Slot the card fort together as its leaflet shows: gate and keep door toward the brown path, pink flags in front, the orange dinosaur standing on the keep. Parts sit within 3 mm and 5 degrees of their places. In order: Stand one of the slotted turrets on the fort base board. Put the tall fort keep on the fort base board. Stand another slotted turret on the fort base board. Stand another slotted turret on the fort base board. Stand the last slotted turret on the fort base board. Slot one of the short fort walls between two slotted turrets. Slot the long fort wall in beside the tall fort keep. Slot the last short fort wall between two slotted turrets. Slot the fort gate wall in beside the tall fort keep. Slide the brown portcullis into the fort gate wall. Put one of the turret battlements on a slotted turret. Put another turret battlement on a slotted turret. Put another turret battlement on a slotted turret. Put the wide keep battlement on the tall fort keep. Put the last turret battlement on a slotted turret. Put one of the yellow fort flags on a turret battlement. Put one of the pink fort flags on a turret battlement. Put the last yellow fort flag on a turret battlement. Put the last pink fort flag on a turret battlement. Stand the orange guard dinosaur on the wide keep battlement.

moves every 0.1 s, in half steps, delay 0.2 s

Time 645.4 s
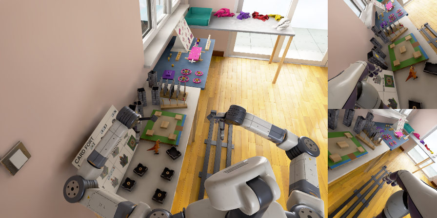C542 R565706438500600500498500600096t515488623i521606624m504606625r487607622l472604602e640688388 L462695425500600500502500400096t515512623i521394624m504394625r487393622l472396602e415692350

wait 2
R499502498498500501500
R496504495497502505500
R494506492492504509500e506500498
R491508489489506515500e507500496
R488508489486506517500e507500496
R486510486484508521500e509504495
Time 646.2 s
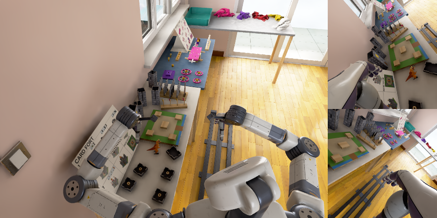C542 R564707437496600497499503600096t515488623i521606624m504606625r487607622l472604602e640688388 L462695425500600500502500400096t515512623i521394624m504394625r487393622l472396602e415692350

R484512482480512525500e509502495
R481510477475514529500e510506494
R478508474472516532500e510506494
R474504472467520536500e516504491
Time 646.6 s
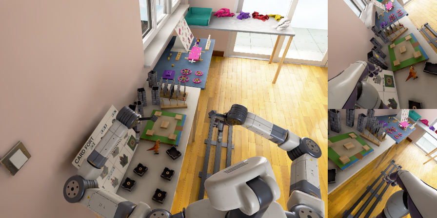C542 R561709433480597485505516599096t515488623i521606624m504606625r487607622l472604602e642689387 L462695425500600500502500400096t515512623i521394624m504394625r487393622l472396602e415692350

R474500470464522538500e518502490
R473492468458526541500e519502489
R471488466454528542500e515508490
R471482466448532544500e515508490
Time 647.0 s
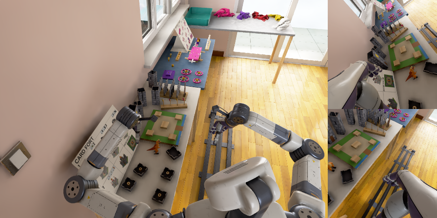C542 R555709427455584469511539591096t515488623i521606624m504606625r487607622l472604602e645690385 L462695425500600500502500400096t515512623i521394624m504394625r487393622l472396602e415692350

R473472468441534545500e518510487
R478462471435536544500e524506485
R481452474431538546500e520506486
R485446479425542545500e521508485
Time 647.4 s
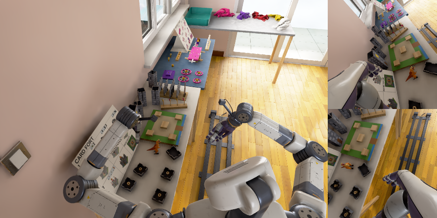C542 R548704420426552457512572568096t515488623i521606624m504606625r487607622l472604602e648691383 L462694425500600500502500400096t515512623i521394624m504394625r487393622l472396602e415691350

R487434488417542544500e524502482
R495432494411540544500e524504482
R500424500406538543500e520508483
R506424508402534542500e521510482
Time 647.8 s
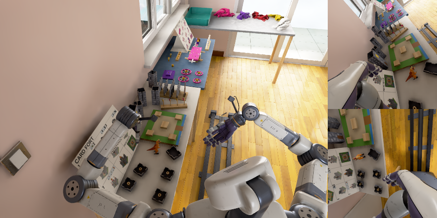C542 R544691416406506467499598520096t515488623i521606624m504606625r487607622l472604602e653692380 L462695425500600500502500400096t515512623i521394624m504394625r487393622l472396602e415692350

R512422514397530540500e520506483
R515426521396526538500e520508483
R515430524392522540500e517510483
R517440530392518540500e515510484
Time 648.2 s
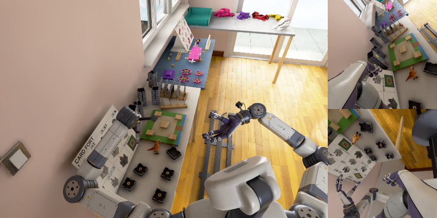C542 R545674419406467499470586459096t515488623i521606624m504606625r487607622l472604602e657693377 L462695425500600500502500400096t515512623i521394624m504394625r487393622l472396602e415692350

R516452534391512538500e515508484
R514468538391508538500e511506491
R509482542388506535500e509510489
R506500544387504533500e508510491
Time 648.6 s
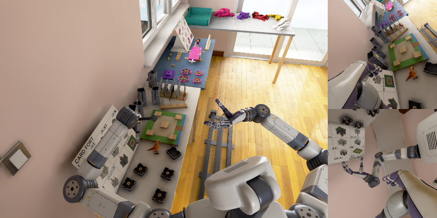C542 R549662427417459539448527419096t515488623i521606624m504606625r487607622l472604602e659694374 L462695425500600500502500400096t515512623i521394624m504394625r487393622l472396602e415692350

R505516546387502531500e506506492
R502538548386502526500e506508492
R500550552383504523500e506502495
R500564552382508519500e506498495
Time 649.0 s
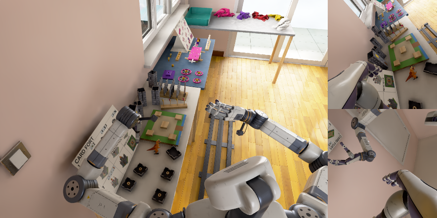C542 R551663437425484564448454428096t515488623i521606624m504606625r487607622l472604602e661695372 L462695425500600500502500400096t515512623i521394624m504394625r487393622l472396602e415691350

R503574550383512513500e505494496
R505572543393516504500e503488497
R509566532408520494500e503478497
R515554524425524485500e503474500
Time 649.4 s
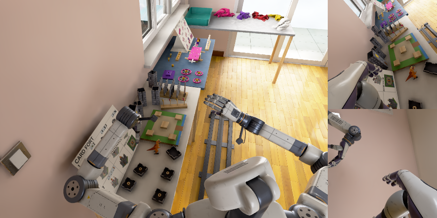C542 R551678447428529563454412488096t515488623i521606624m504606625r487607622l472604602e662694372 L462694425500600500502500400096t515512623i521394624m504394625r487393622l472396602e415691350

R521544516438524479500
R526534509448522479500
R532528504454522476500
R536520499460522474500
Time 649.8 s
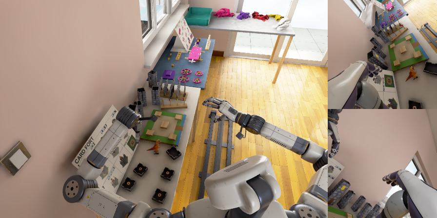C542 R555690451442564550448424538096t515488623i521606624m504606625r487607622l472604602e662688372 L462695425500600500502500400096t515512623i521394624m504394625r487393622l472396602e415691350

R538516492462522474500
R539512488466522476500e502476499
R541510483466520476500
R542508478469520476500
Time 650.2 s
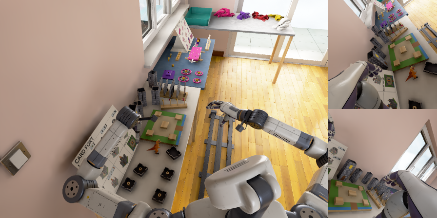C542 R562695450460584536445447565096t515488623i521606624m504606625r487607622l472604602e662682372 L462695425500600500502500400096t515512623i521394624m504394625r487393622l472396602e415691350

R540506476472518479500
R539504475475518480500
R538502473476516481500
R535500473479514481500
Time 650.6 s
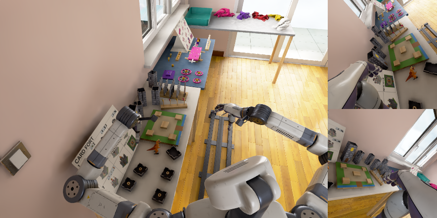C542 R571697445477595522449469580096t515488623i521606624m504606625r487607622l472604602e663677371 L462694425500600500502500400096t515512623i521394624m504394625r487393622l472396602e415691350

R532500473480512483500
R529498475484512485500e496488501
R526496478486510486500
R523498481488510489500
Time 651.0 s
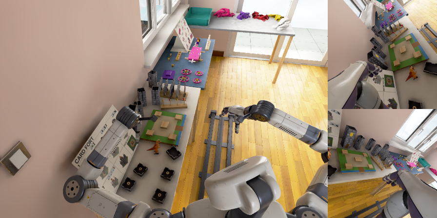C542 R578697439490599510454487588096t515488623i521606624m504606625r487607622l472604602e663673371 L462695425500600500502500400096t515512623i521394624m504394625r487393622l472396602e415691350

R518496484489508491500
R515498487491506492500
R511498491493504495500
R508500494
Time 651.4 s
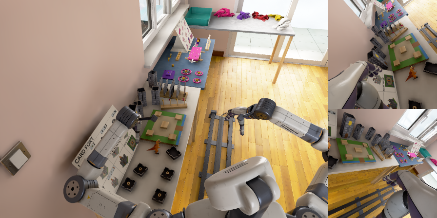C542 R583697435498600502459497591096t515488623i521606624m504606625r487607622l472604602e662671370 L462694425500600500502500400096t515512623i521394624m504394625r487393622l472396602e415692350

R505500496499500498500
hold
hold
hold
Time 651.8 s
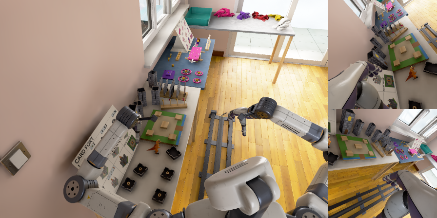C542 R584697434500600500460500592096t515488623i521606624m504606625r487607622l472604602e663671370 L462695425500600500502500400096t515512623i521394624m504394625r487393622l472396602e415692350

L500486500
L500474500
L500466500
L502472499
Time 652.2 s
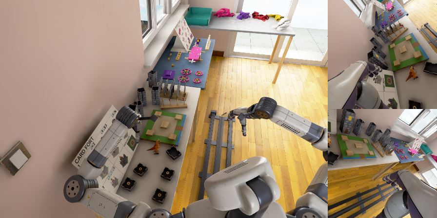C542 R584696434500600500460500592096t515488623i521606624m504606625r487607622l472604602e663671370 L462692425500600500502500400096t515512623i521394624m504394625r487393622l472396602e415691351

L500482500
L500492500
hold
hold
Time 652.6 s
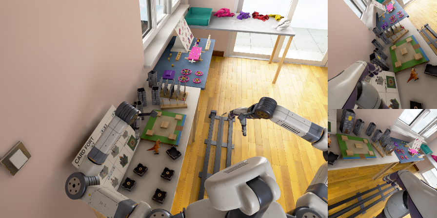C542 R584696434500600500460500592096t515488623i521606624m504606625r487607622l472604602e663671370 L462688425500600500502500400096t515512623i521394624m504394625r487393622l472396602e416690353

B501500501
B504499505
B508497510
B512496516
B516495521
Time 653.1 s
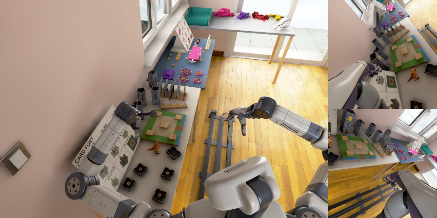C542 R583696436500600500459500591096t515488623i521606624m504606625r487607622l472604602e662671373 L461688425500600500503500400096t515512623i521394624m504394625r487393622l472396602e416690353

B521493527
B526491532
B530489537
B534487541
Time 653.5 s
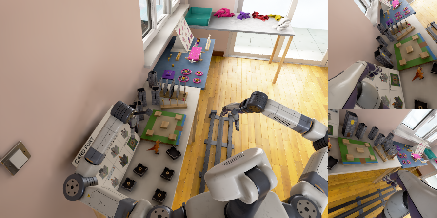C542 R575696446500600500453500588096t515488623i521606624m504606625r487607622l472604602e658671390 L454688427500600500511500401096t515512623i521394624m504394625r487393622l472396602e414690351

B538484546
R498500501 B542480550
B546476555
B548473557
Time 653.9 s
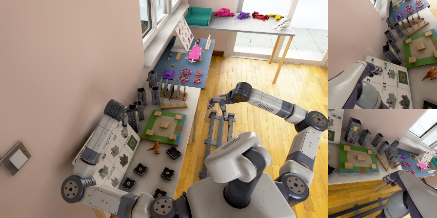C542 R561696464500600500442500581096t515488623i521606624m504606625r487607622l472604602e651671419 L443688430500600500523500403096t515512623i521394624m504394625r487393622l472396602e414690350

B551469561
B554465565
B556460568
B555456569
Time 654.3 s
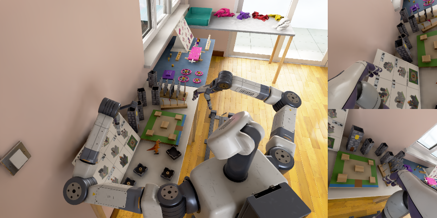C542 R542696487500600500429500570096t515488623i521606624m504606625r487607622l472604602e639671457 L432688432500600500540500408096t515512623i521394624m504394625r487393622l472396602e417690348

B554451570
B555446573
B553442574
B550440574
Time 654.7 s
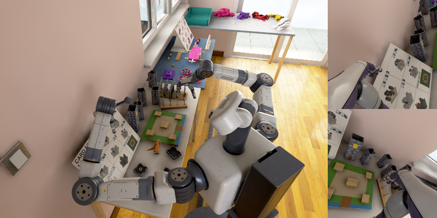C542 R522696509500600500416500554096t515488623i521606624m504606625r487607622l472604602e622671500 L425688434500600500557500418096t515512623i521394624m504394625r487393622l472396602e427690349

B548437575
B544434575
B539433573
B535433572
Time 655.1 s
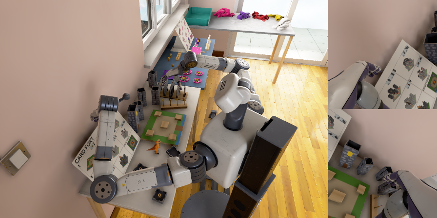C542 R502696528500600500406500535096t515488623i521606624m504606625r487607622l472604602e602671539 L423688434500600500573500432096t515512623i521394624m504394625r487393622l472396602e443690350

B531431572
B526433569
B522436566
B517439564
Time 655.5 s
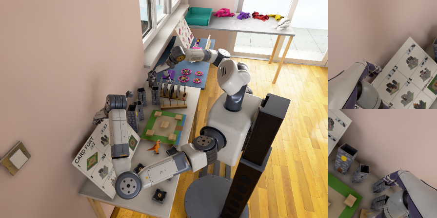C542 R486696540500600500401500516096t515488623i521606624m504606625r487607622l472604602e582671571 L428688432500600500585500448096t515512623i521394624m504394625r487393622l472396602e465690354

B513441562
B510444559
B508449554
B505453550
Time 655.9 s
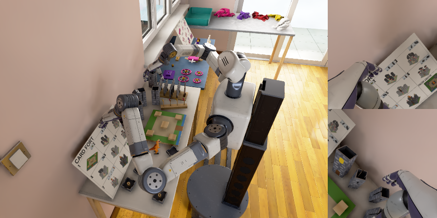C542 R476696545500600500400500498096t515488623i521606624m504606625r487607622l472604602e565671593 L438688428500600500593500464096t515512623i521394624m504394625r487393622l472396602e487690358

B502458546
B501463542
B500469536
B499473532
